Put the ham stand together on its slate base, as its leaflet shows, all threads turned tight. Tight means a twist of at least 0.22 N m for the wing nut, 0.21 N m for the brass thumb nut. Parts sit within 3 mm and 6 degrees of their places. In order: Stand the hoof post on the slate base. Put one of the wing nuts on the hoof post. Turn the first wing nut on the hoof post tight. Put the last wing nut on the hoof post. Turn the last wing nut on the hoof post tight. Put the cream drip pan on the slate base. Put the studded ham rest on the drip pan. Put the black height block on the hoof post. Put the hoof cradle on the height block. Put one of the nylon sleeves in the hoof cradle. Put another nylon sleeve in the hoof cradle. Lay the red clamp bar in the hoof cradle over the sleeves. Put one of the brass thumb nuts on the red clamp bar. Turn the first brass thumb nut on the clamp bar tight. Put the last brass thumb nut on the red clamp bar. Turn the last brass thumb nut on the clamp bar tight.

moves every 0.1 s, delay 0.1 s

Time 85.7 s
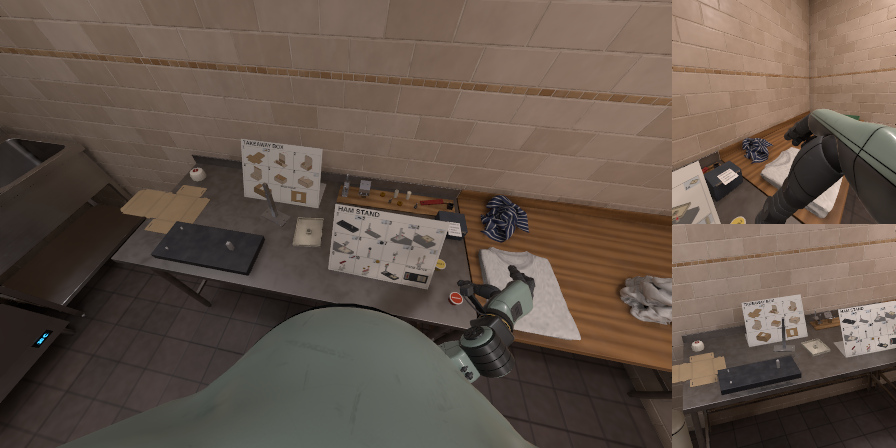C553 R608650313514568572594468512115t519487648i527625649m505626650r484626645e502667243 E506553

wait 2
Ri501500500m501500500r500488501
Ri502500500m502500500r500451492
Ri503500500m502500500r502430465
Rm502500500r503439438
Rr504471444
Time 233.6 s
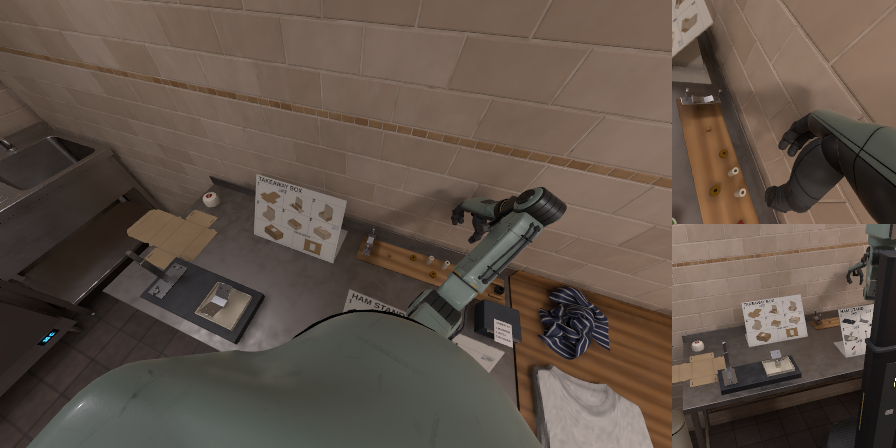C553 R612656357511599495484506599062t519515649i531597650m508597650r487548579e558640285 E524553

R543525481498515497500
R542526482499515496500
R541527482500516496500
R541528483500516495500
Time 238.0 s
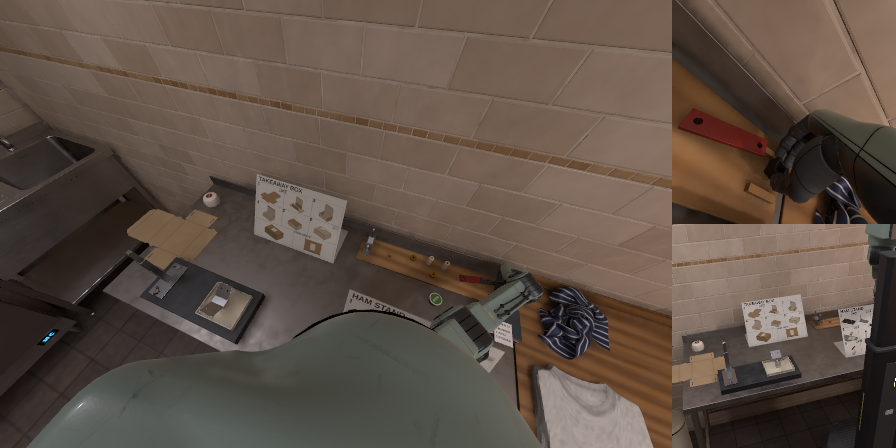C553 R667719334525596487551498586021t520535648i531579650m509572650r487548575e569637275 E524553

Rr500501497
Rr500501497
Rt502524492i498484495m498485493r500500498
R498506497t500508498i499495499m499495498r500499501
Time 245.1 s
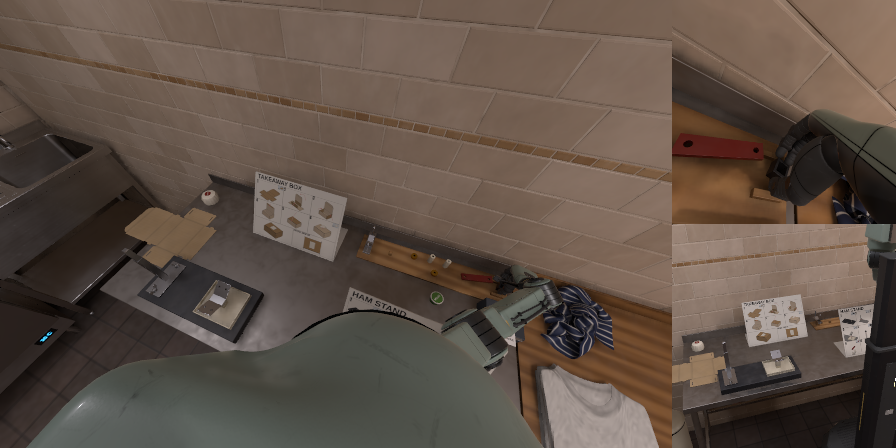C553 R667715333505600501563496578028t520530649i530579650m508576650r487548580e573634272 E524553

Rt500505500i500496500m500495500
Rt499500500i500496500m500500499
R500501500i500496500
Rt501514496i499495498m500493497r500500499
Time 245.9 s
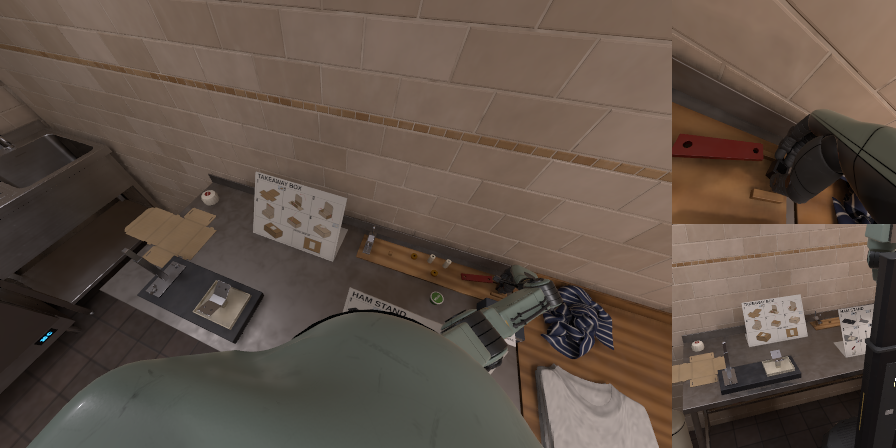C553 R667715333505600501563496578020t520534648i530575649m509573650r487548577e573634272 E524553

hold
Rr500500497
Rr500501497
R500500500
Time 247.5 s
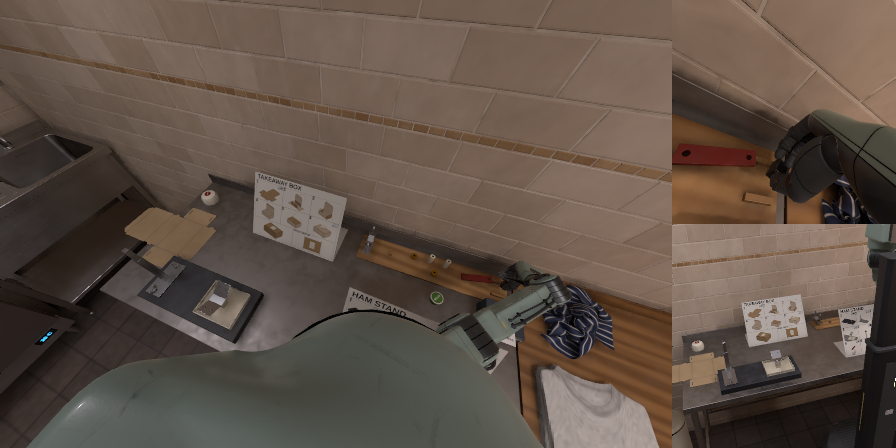C553 R666705333505600501563496578020t520535649i531575650m507572650r486552567e570637271 E524553

R487449501499495504500t503533488i498485495m500483493
R481450501499493505500t503535487i498484494m499483492
R476451501498492505500
R472453500498491505500
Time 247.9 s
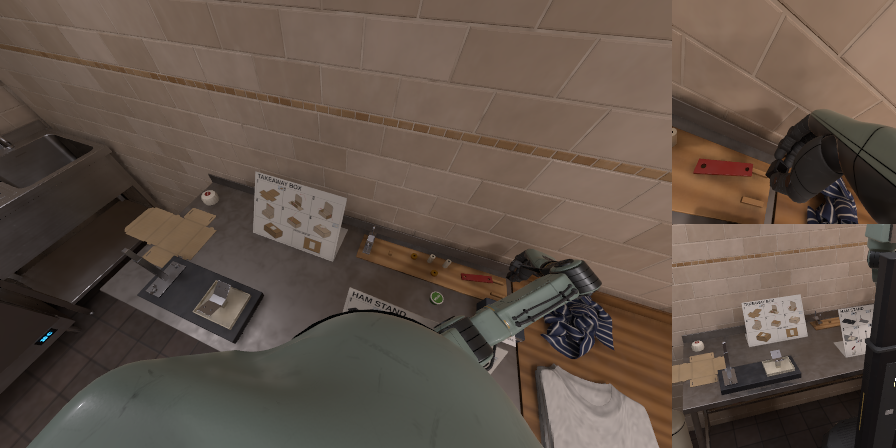C553 R659684333501600500556500583019t520535649i531575649m508572650r486552567e568639270 E524553

R468456500499489506500
R464460498500488506500
R461464496500487505500
R456470494501487504500
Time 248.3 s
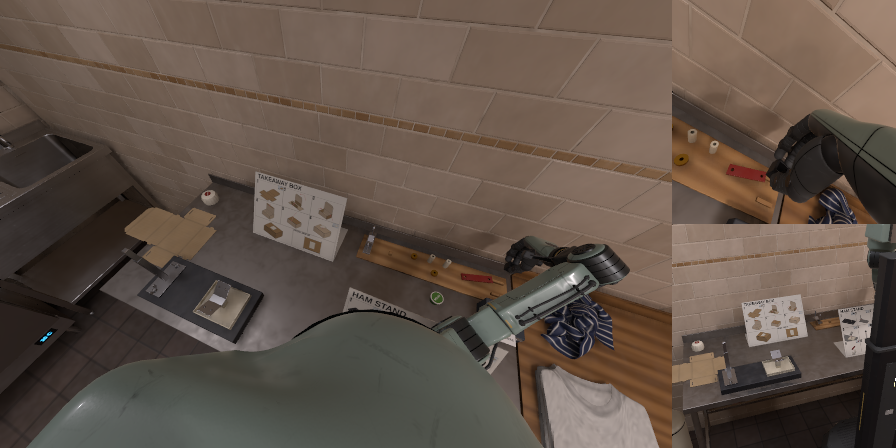C553 R644665332495600499542503591019t520535649i531575649m507572650r486552567e567640270 E524553

R452476493502487503500
R449483492503487502500
R447489492504488501500
R445494494505489501500
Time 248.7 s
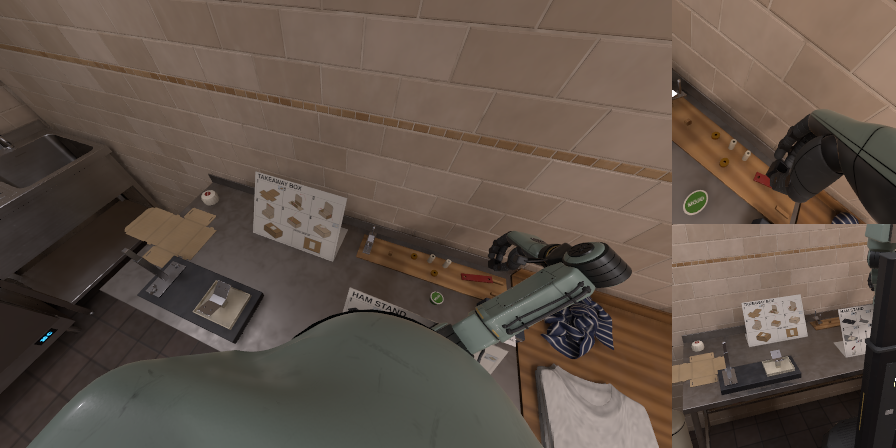C553 R623656329494600502524500597019t520535649i531575649m507572650r486552567e561646268 E524553

R445497496505490501500
R445499497505491501500
R445500499505491501500
R445500502505492501500
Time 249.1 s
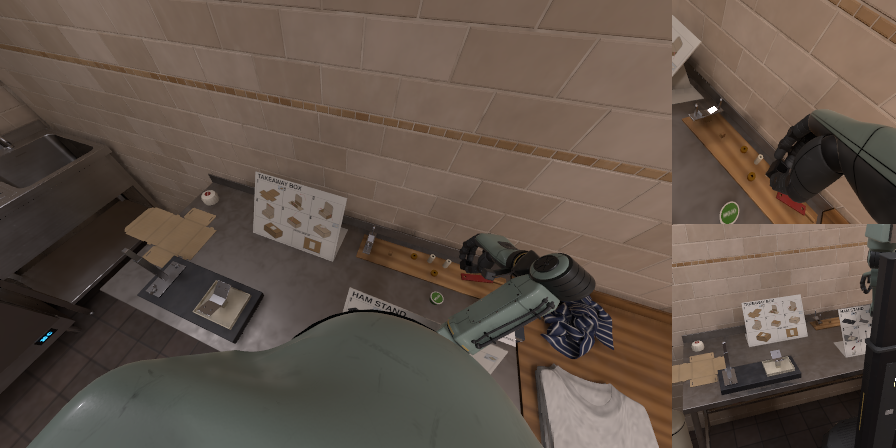C553 R598654328494599509511491599019t520535649i531575649m507572650r486552567e547655263 E524553

R445500503505492501500
R445499504505492501500
R445498506505492501500
R446498508504492501500
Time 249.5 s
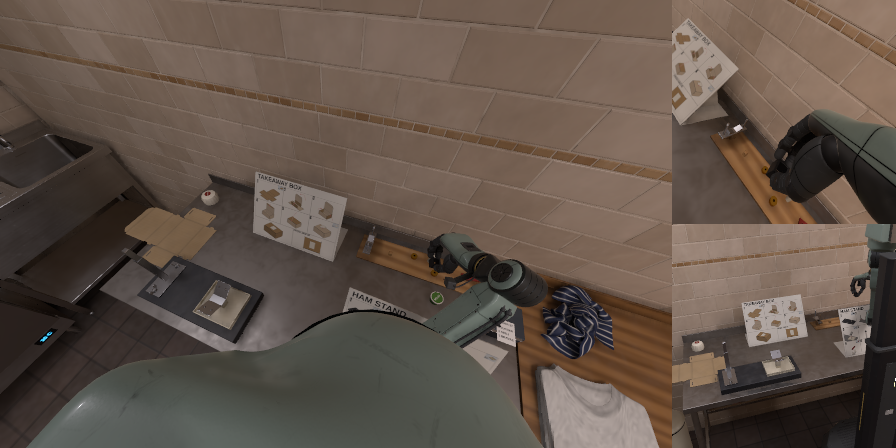C553 R574653330494599516499484599019t520535649i531575649m507572650r486552567e533661258 E524553

R445498509503492501500
R446498510502491501500
R446498511501491501500
R447499512500491501500
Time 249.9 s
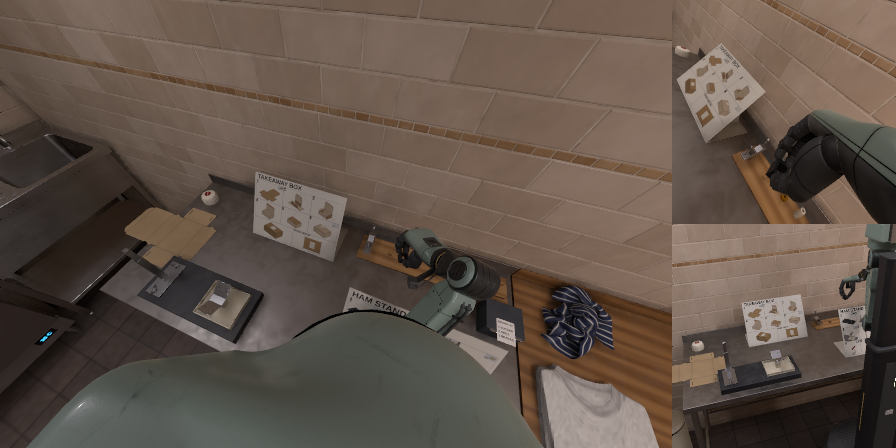C553 R550653334492598518487481597019t520535649i531575649m507572650r486552567e521665255 E524553

R447500513499491500500
R446499513499491500500
R446500513499491500500
R446500512499490500500
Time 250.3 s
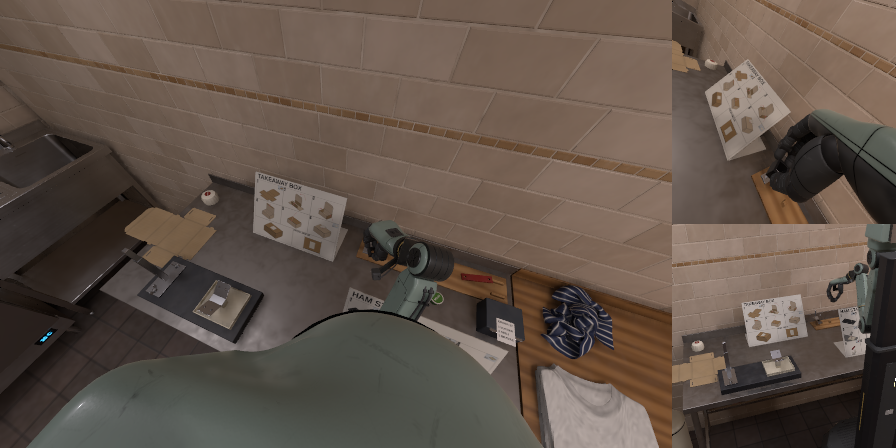C553 R527652339491598515474483595019t520535649i531575649m507572650r486552567e514665255 E524553

R446500512498490500500
R446500512498491500500
R445501511499491499500
R445501509499491499500
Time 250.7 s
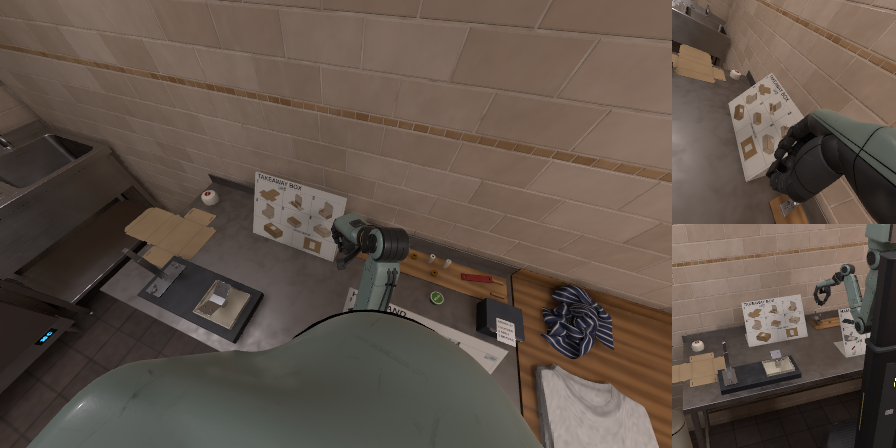C553 R503652344491599511461486591019t520535649i531575649m507572650r486552567e510665258 E524553

R445500508499491499500
R445499507499491499500
R445499506499492499500
R444499505499492500500
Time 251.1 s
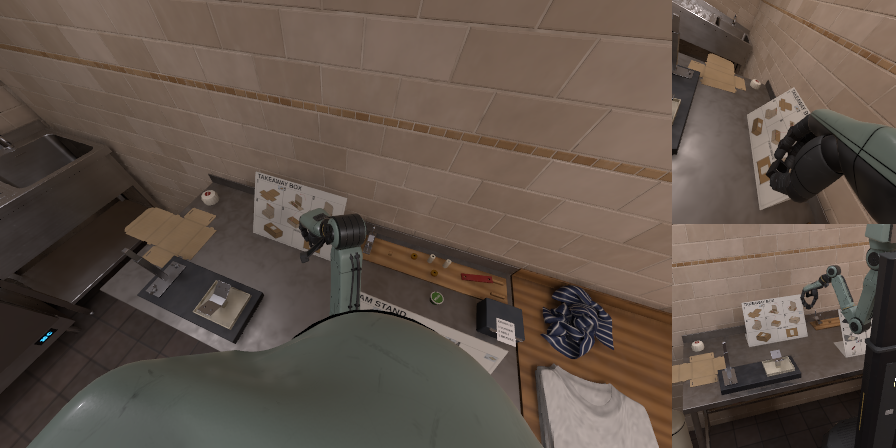C553 R479652347493599507449490585019t520535649i531575649m507572650r486552567e505664263 E524553

R444499503499492500500
R444498501500492500500
R444498500500492500500
R444498500499492500500
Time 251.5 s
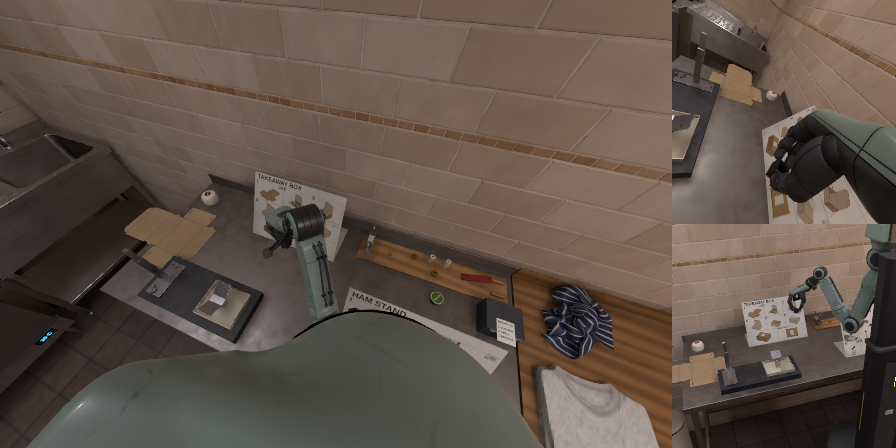C553 R455652348494600505439492579019t520535649i531575649m507572650r486552567e498663270 E524553

R444497500499492500500
R445497500500492501500
R444497500500492501500
R445497499500493500500t502534487i497483494m500483492
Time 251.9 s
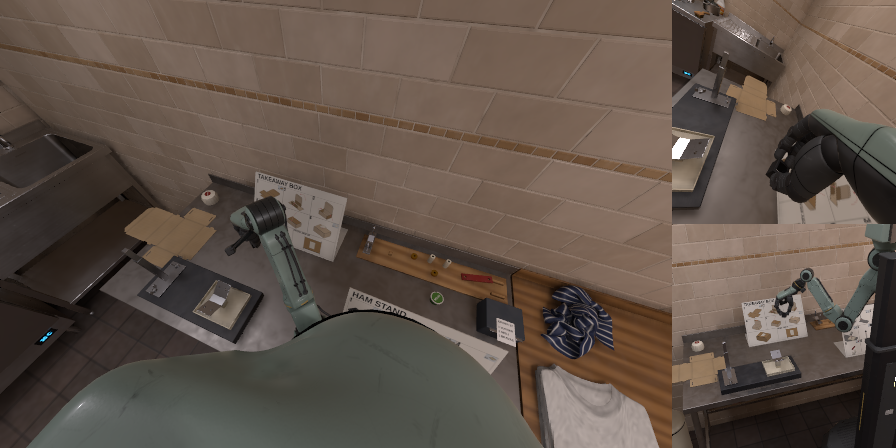C553 R431651348494600503430494571019t520535649i531575649m507572650r486552567e488659276 E524553

R444497499500493500500
R444497500500493501500
R444496501500493501500
R444496501500493501500
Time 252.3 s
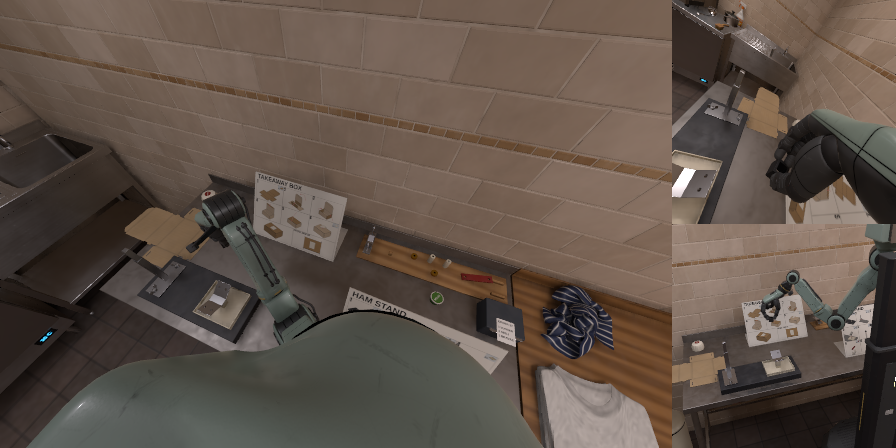C553 R406650348495600501423495564019t520535649i531574649m508572650r486552567e476654281 E524553

R444496500500493501500
R444496500501494500500
R445496500501494500500
R445496500501493501500
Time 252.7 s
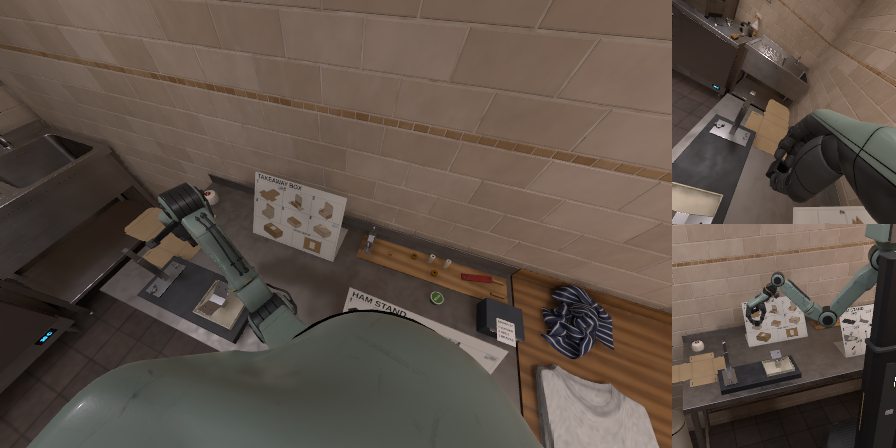C553 R382648348496600501417496556019t520535649i531574649m508572650r486552567e462646286 E524553

R444495499501493501500
R444495497502494501500
R445495496502494500500
R445494494502494500500
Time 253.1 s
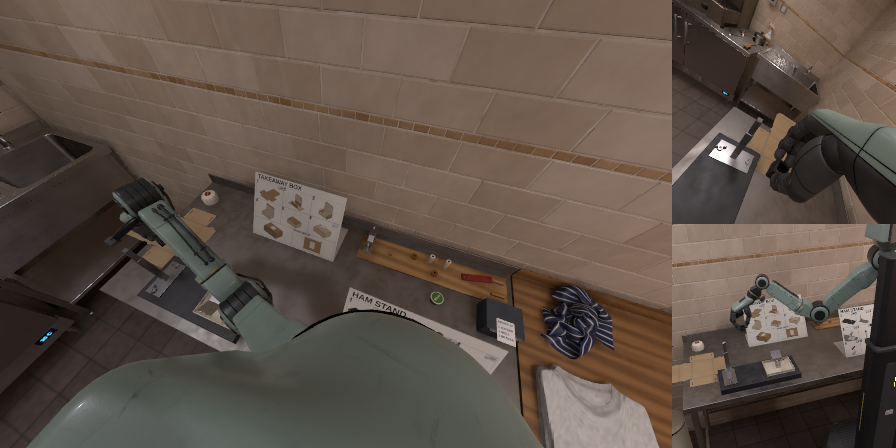C553 R358647347497600501412497547019t520535649i531574649m508572650r486552567e448635289 E524553

R445493492502494501500
R450495491502494501500
R457496491503494501500
R470502493502496501500
